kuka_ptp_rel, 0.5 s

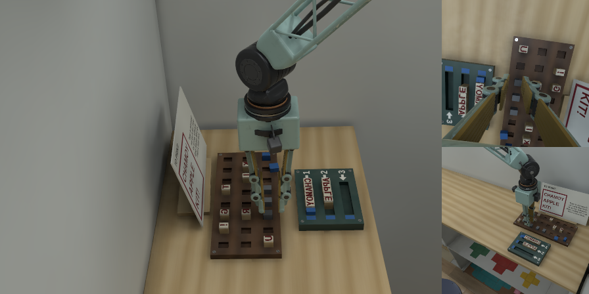R joints -51 44 95 0 43 51, 553 635 952, -1 -2 -100, 0 100 -2, 29. Torso joints 144. Base. Camera -440 648 1850, 80 7 -60, 4 -100 -6

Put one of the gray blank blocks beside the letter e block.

PTP_REL {A1 -0.38, A2 0.41, A3 -0.56, A4 -0.03, A5 0.16, A6 0.41}
